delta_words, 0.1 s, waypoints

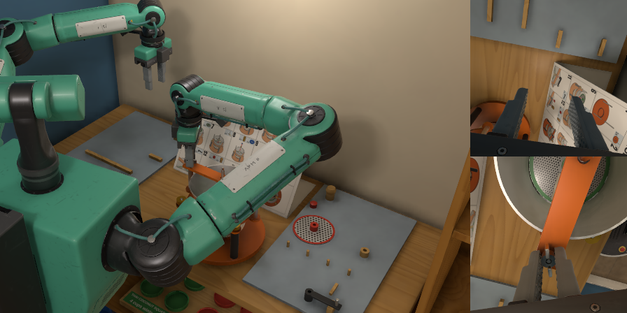R -95 894 1220, 0 100 0, -9 0 -100, 15. L -210 785 1453, 0 100 1, 54 -1 84, 47. Base. Camera 1108, 2 58 81, 100 -3 0

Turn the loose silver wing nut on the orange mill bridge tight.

R up 1 cw 17 open 24 L left 1 away 1 B500500500
